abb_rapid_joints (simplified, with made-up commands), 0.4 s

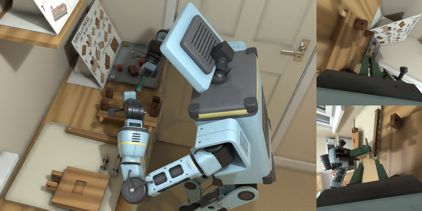R joints 94 60 -65 132 -87 48 59, 419 -95 194, 23 78 -58, 26 -62 -74, 34. L joints 79 28 -56 122 -123 60 102, 463 -47 169, 33 -80 -51, 19 -47 86, 6. Torso joints 430. Base. Camera 226 1167 1380, 5 -71 -71, -98 -18 10
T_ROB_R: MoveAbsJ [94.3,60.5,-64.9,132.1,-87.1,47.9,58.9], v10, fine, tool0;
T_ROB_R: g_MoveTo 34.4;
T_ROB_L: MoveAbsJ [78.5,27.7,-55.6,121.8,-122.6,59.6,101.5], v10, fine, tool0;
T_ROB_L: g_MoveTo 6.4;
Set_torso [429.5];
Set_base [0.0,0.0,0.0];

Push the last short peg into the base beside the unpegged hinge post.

T_ROB_R: MoveAbsJ [92.7,55.9,-67.0,129.5,-91.5,47.1,59.4], v80, fine, tool0;
T_ROB_L: g_MoveTo 0.0;
Set_base [0.0,-0.1,0.0];
